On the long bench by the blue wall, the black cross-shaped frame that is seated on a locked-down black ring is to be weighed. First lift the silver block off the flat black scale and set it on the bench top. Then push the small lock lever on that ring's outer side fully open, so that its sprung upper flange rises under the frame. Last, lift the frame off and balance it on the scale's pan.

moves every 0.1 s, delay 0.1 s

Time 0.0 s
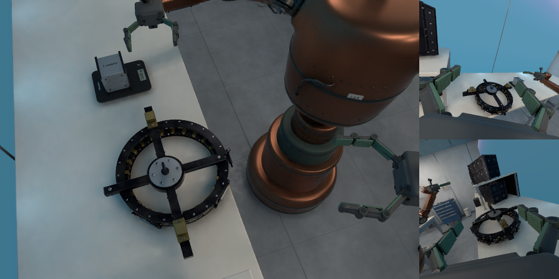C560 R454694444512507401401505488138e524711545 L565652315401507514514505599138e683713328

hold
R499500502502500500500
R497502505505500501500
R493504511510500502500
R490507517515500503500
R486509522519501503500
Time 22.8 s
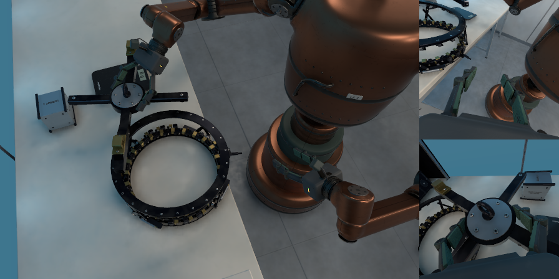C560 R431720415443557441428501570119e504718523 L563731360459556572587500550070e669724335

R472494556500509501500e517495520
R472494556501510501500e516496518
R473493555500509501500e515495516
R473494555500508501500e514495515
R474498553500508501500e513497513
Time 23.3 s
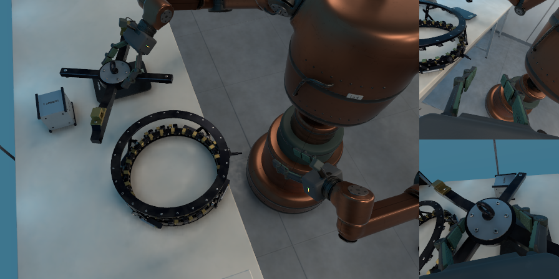C560 R417720440437558448437501577119e512717533 L563731360459556572587500550070e669724335

R475504550500509501500e512500510
R482515540500507501500e513505506
R487524530500505501500e515511502
R494531517500503501500e514514498
R499533509e513515496
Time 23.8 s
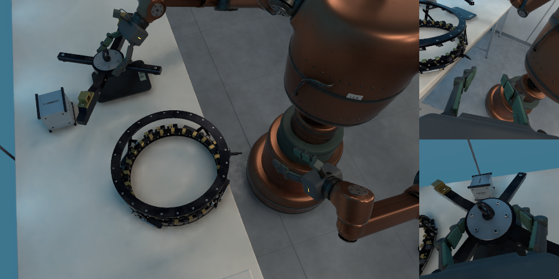C560 R407729459432557454444500583119e519718537 L563731360459556572587500550070e669724335

R502533502e512515495
R504530500e510513495
R504521499e507509496
R503512500e504506497
R503502500e502502499
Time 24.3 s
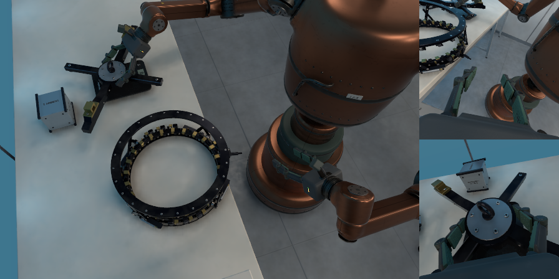C560 R406746461431557455446500584119e524726534 L563731360459556572587500550070e669724335

Re500499500
hold
hold
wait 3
R504492500
R504491500
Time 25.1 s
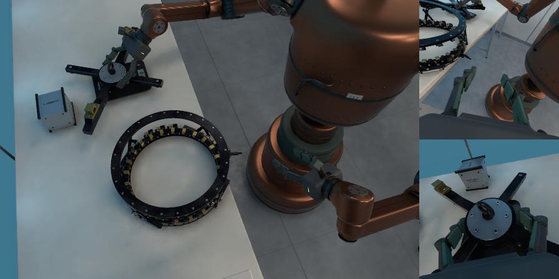C560 R406747460432558455446500584119e525726534 L563731360459556572587500550070e669724335

R504491500
hold
hold
hold
R503498501
R503503501
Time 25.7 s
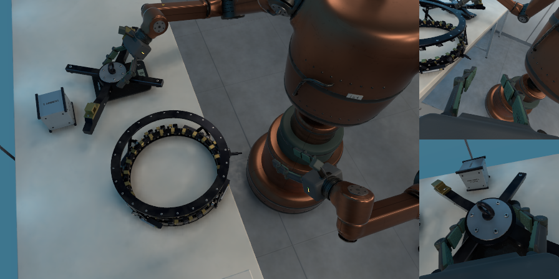C560 R406747460431557455446500584119e525726534 L563731360459556572587500550070e669724335

R503508501
R503507500
R503504500
R503500500
hold
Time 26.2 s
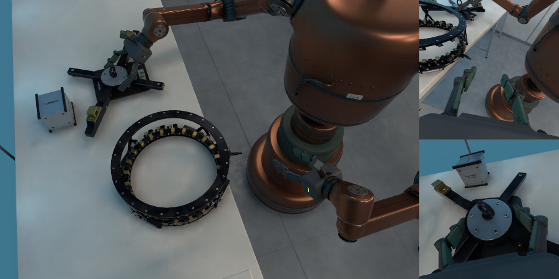C560 R406752460431557455446500584119e526728533 L563731360459556572587500550070e669724335

R503495501
hold
hold
R502498500500500500519
hold
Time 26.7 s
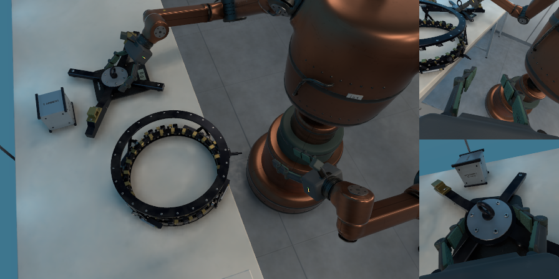C560 R406753460431557455446500584119e527728533 L563731360459556572587500550070e669724335

hold
R503506502
hold
R501503501
R505497503
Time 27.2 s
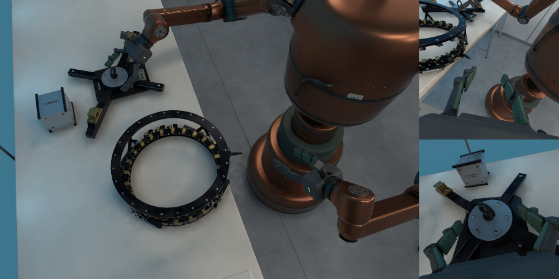C560 R406752460431557455445500584138e527728533 L563731360459556572587500550070e669724335

R511492507
R518485512
R525478517
R529471518
R529466518
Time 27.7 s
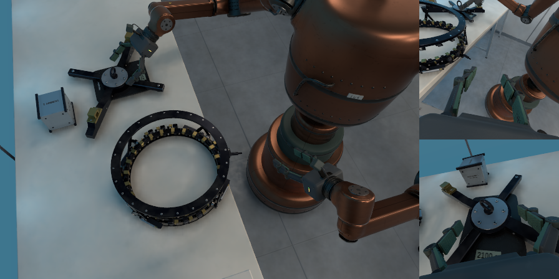C560 R414746465431557456446500584138e531726537 L563731360459556572587500550070e669724335

R526461516500500500500
R523458515
R520460512
R516466510
R510476506
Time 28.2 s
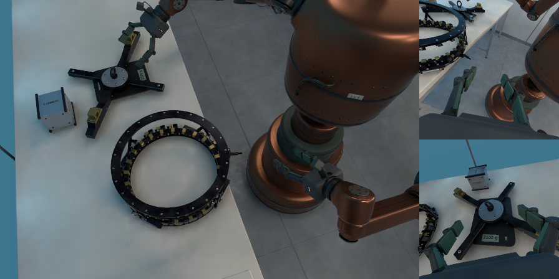C560 R425728472431557456446500584138e539718547 L563731360459556572587500550070e669724335

R506484504
R503492502
hold
hold
hold
hold
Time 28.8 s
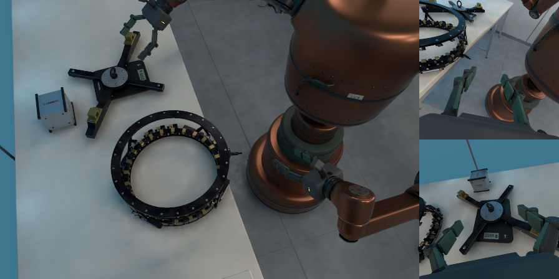C560 R427723474431557456446500584138e540715550 L563731360459556572587500550070e669724335

hold
hold
R499501500
R499502500
hold
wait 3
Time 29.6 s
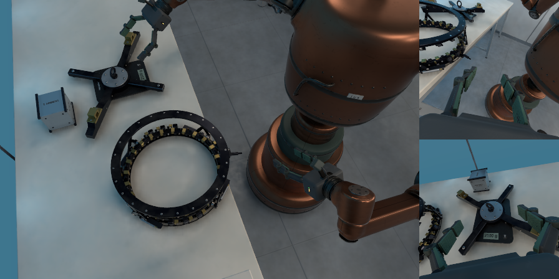C560 R427724474431557455446500584138e540715549 L563731360459556572587500550070e669724335

hold
hold
hold
hold
hold
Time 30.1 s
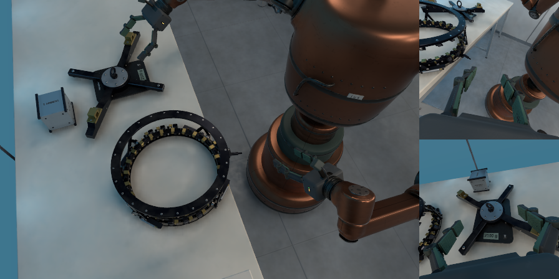C560 R427723474431557456446500584138e540715549 L563731360459556572587500550070e669724335

hold
hold
hold
hold
hold
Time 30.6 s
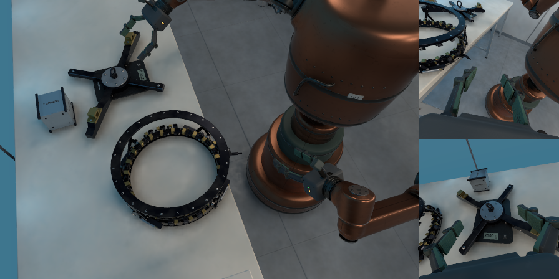C560 R427723474431557456446500584138e540715549 L563731360459556572587500550070e669724335

done
